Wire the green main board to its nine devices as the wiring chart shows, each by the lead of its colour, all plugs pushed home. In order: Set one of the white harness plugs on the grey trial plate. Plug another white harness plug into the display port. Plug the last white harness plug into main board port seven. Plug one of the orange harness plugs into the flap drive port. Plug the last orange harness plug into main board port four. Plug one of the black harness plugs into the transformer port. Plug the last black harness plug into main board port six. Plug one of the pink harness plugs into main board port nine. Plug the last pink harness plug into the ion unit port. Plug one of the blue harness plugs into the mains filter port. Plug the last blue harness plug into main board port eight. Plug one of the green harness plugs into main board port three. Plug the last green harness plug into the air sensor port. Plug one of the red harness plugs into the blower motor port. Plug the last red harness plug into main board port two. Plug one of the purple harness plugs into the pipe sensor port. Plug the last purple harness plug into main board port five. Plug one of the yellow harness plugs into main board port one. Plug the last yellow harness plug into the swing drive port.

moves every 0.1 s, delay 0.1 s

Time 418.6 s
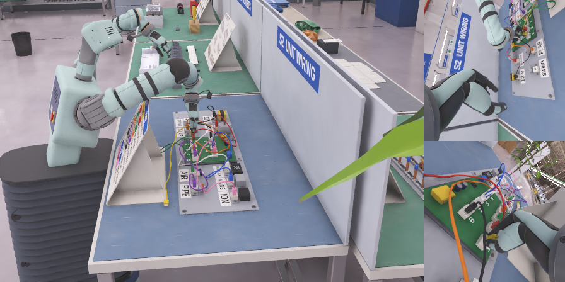C524 R482702715491600500506500400003t512529604i513550606m506538554e471625675 L450644795528591531421504561017t512481604i513440605m505464562e364631834

R497505499500492500500
R499505498500490501500
R500504498500493501500
R501504499500501500500
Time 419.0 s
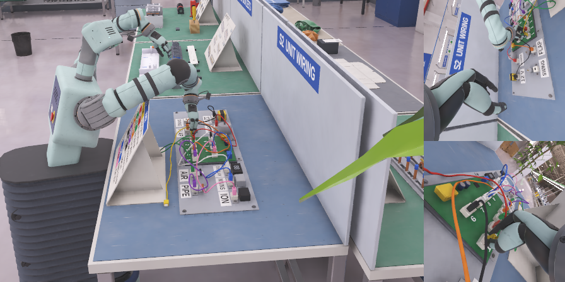C524 R482703715490600499513500401003t513528604i513550606m506538553e472626674 L450644795528591531421504561017t512481604i513440605m505464562e364631834

R501505499500507500500
R499506499500507500500
R498505499500504500500
R498505499500500500500
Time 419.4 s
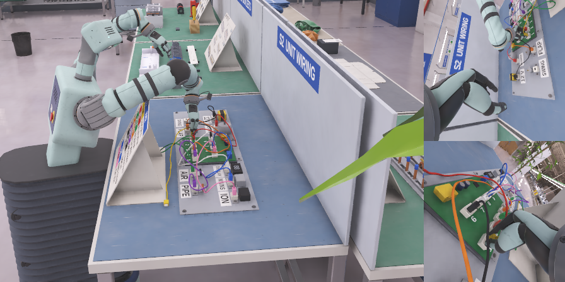C524 R482703715490600499508500400003t512528604i513550605m506538553e472627675 L450644795528591531421504561017t512481604i513440605m505464562e365631834

R498506499500498500500
R499506498500498501500
hold
hold
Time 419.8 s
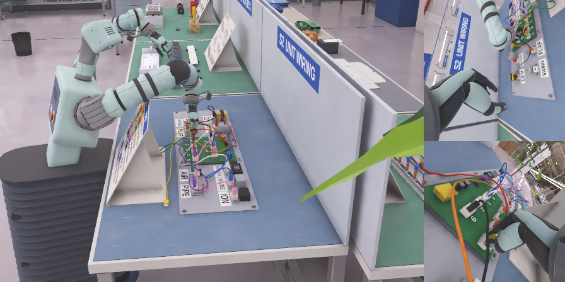C524 R482703715490600499509500400003t512528604i514550605m506538553e472627675 L450644795528591531421504561017t512481604i513440605m505464562e365631834

R500500499
R499500499t504528487i505472485m500500502
Rt502510496i502490495m500499504
R499498498t501494500i500506500m500499508
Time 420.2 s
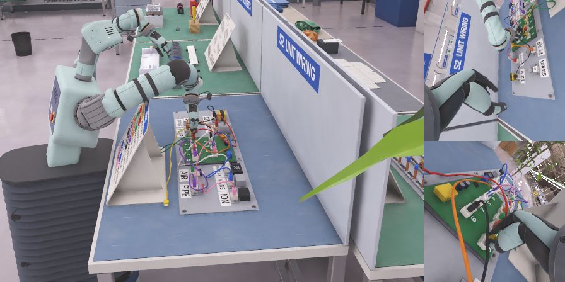C524 R482703715490599499509500400003t512528604i514550605m506538553e472627675 L450644795528591531421504561017t512481604i513440605m505464562e365631834

R501487498501500499500t501491500i499510500m500499505
R503472497503500498500t500491500i498511500m500500504
R504457491507500494500i499507500m500500503
R504448485512499490500t500498500i500502500
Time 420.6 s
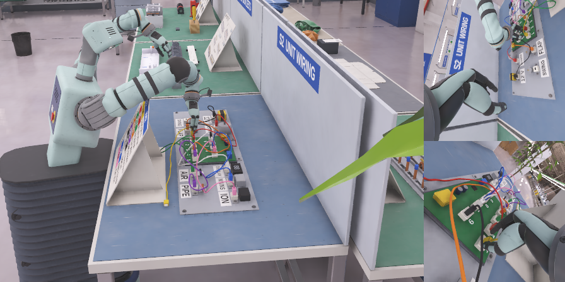C524 R483697715491600501509502400014t513521604i513558605m506536559e471623672 L451644795528591531421504561017t512481604i513440605m505464562e365631834

R504447479516498486500
R504449474518497483500i500499500e487477439
R503451470516495482500e483482439
R503453467512494483500
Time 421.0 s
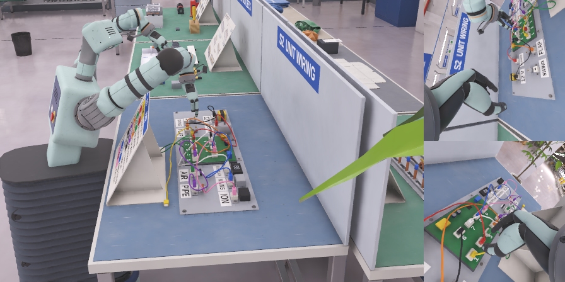C524 R486675707511596524515522404017t513519604i513560605m506536562e466610649 L450644795528591531421504561017t512481604i513440605m505464562e364631834

R504453466507495485500
R505453467504496486500
R507454467504499488500
R508456466508502488500e485511462
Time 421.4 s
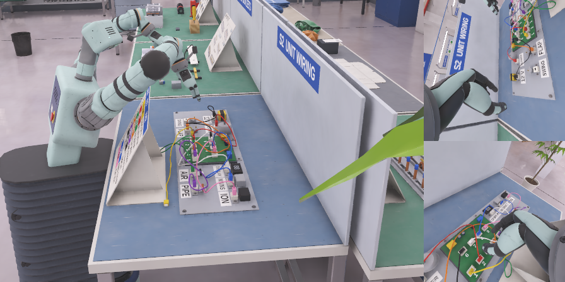C524 R488654693531587539529530409017t513519604i513560605m506536562e457607626 L450644795528591531421504561017t512481604i513440605m505464562e364631834

R509462467515505488500
R510469470520507489500
R508478477519507492500e491522471
R505487485514505494500
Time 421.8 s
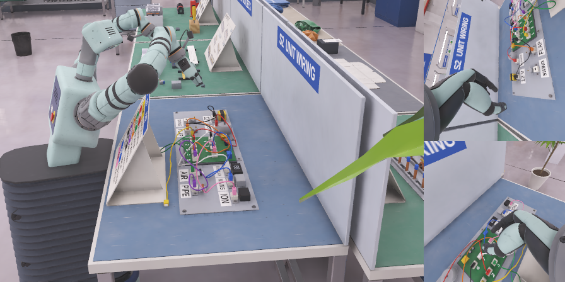C524 R493637680548570554530544416017t513519604i513560605m506536562e449613608 L451644795528591531421504561017t512481604i513440605m505464562e364631834

R503494493507502497500
R500498499502501499500
hold
hold
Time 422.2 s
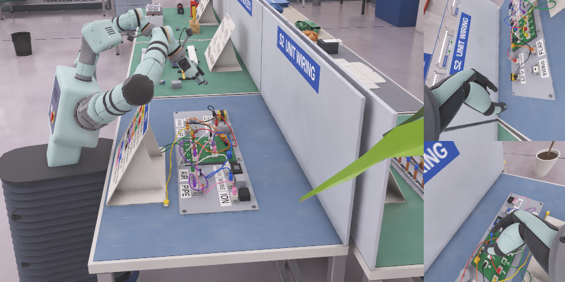C524 R495633676554559560529554421017t513519604i513560605m506536562e447618602 L451644795528591531421503561017t512481604i513440605m505464562e364631834

R499498499
hold
B500500497
B501501490
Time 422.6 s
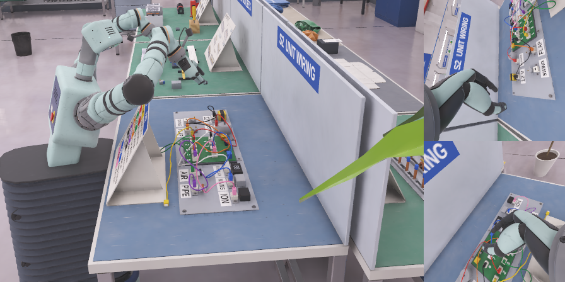C524 R495633676554559560529554421017t513519604i513560605m506536562e447618602 L451644795528591531421503561017t512481604i513440605m505464562e364631834

B503502479
B504504467
B505505457
B506505448
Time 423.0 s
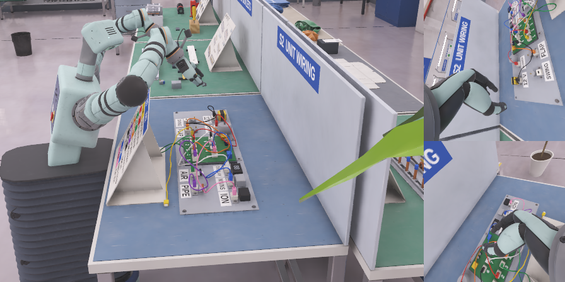C524 R494633669557560556524554419017t513519604i513560605m506536562e442618598 L457644790530591529425504566017t512481604i513440605m505464562e374631834

B507506440
B508507433
B509507427
R499499500 B509507424
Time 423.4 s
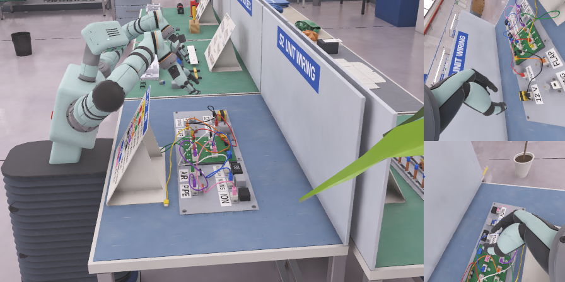C524 R489633648566559545509554416017t513519604i513560605m506536562e425618588 L474644774535591523438503578017t512481604i513440605m505464562e400631832

B509507423
B509508423
B509508424
B509507428
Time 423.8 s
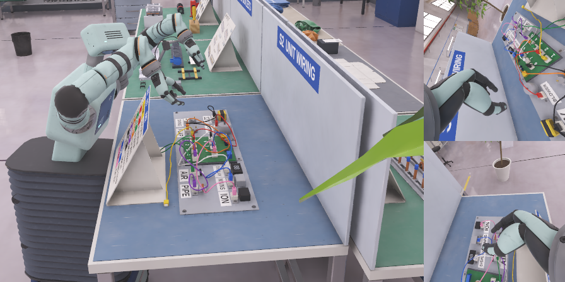C524 R477633623575559528489554416017t513519604i513560605m506536562e400618579 L492644748539591515458503591017t512481604i513440605m505464562e433631823

B508506434
B507506440
B506505448
B505504458
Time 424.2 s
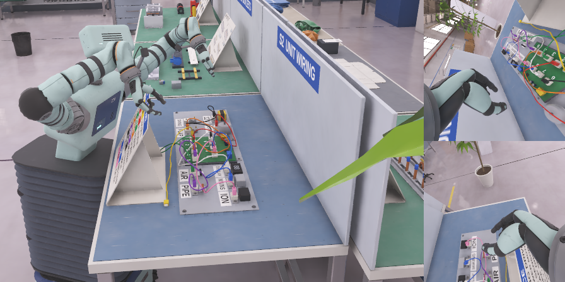C524 R461633604579560513472554420017t513519604i513560605m506536562e378618576 L502644723541591506477503597017t512481604i513440605m505464562e460631808

B504503468
B502503479
B501501490
hold
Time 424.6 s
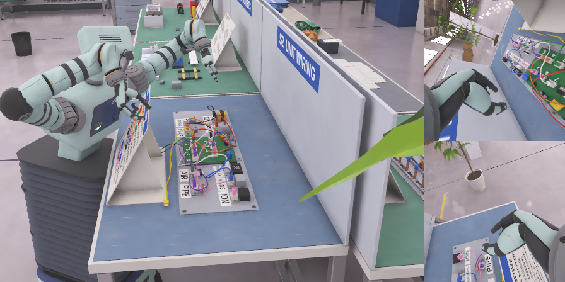C524 R452633595580559504464554423017t513519604i513560605m506536562e366618577 L505644710542591502488503599017t512481604i513440605m505464562e472631799

hold
hold
hold
L496502488497506501500
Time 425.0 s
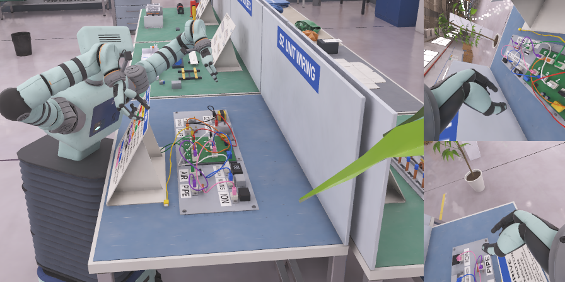C524 R452633595580560504464554424017t513519604i513560605m506536562e366618577 L505644709542591502488503599017t512481604i513440605m505464562e472631798

L492506473494513502500
L488510459492520501500
L485513450491526499500
L483514446491528497500
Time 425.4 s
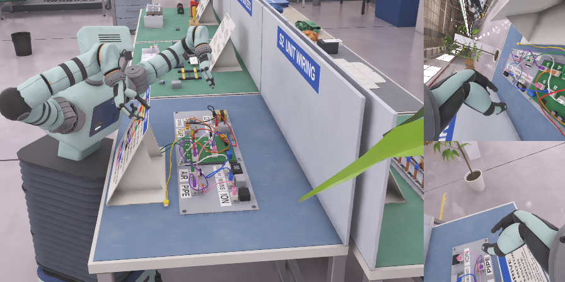C524 R452633595580560504464553424017t513519604i513560605m506536562e366618577 L501647695539591485511512599017t512481604i513440605m505464562e477633794

L482514445492529495500
L482515445493529492500
L481515446493528490500e525526451
L480514446494528488500e521525446
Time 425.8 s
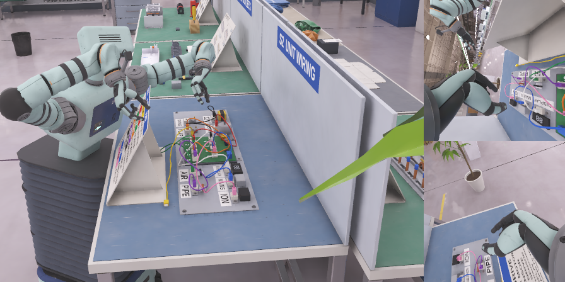C524 R452633595580560504464553424017t513519604i513560605m506536562e366618577 L494654670534585460552518583017t512481604i513440605m505464562e490643777

L479515446496528487500e516524441
L478516446498527488500
L477516447498527488500
L475518448498526489500
